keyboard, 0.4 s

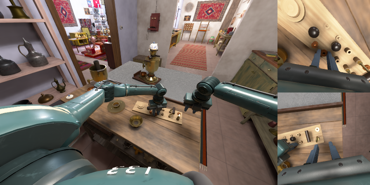R 295 408 356, 9 97 24, 93 0 -35, 33. L 123 528 430, 0 100 0, 99 0 16, 21. Base. Head 30 38. Camera 551, 0 62 79, 100 0 0

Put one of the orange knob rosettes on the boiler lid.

L> a7 r26 w1 q1 x21
